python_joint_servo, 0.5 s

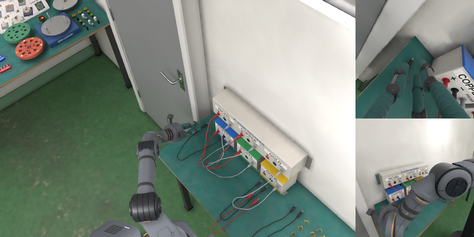R joints 2 32 94 49 95 -55 62, 597 -517 856, 2 -88 -47, 2 -47 88, 25. Torso joints 842. Base. Camera -430 100 2564, 53 -27 -80, -60 -79 -14
arm.servo_j([0.028, 0.563, 1.649, 0.849, 1.663, -0.958, 1.081])
arm.gripper.move(0.025)
torso.move(0.842)
base.move(0.000, 0.000, 0.000)

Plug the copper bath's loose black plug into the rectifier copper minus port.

arm.servo_j([0.121, 0.471, 1.729, 0.730, 1.675, -0.938, 1.032])
